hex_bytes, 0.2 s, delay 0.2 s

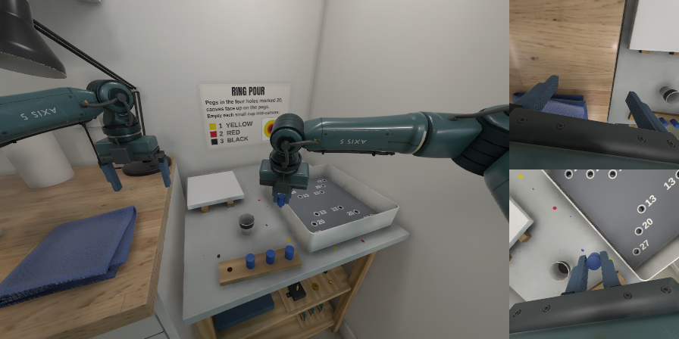R 74 289 383, 5 96 29, 98 0 -19, 21. L -291 236 374, 0 100 0, 99 0 16, 110. Base. Head -9 28. Camera 411, 0 46 89, 100 0 0

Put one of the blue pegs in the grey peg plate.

9DF945897800800800E93800800800800800800000800800800800800
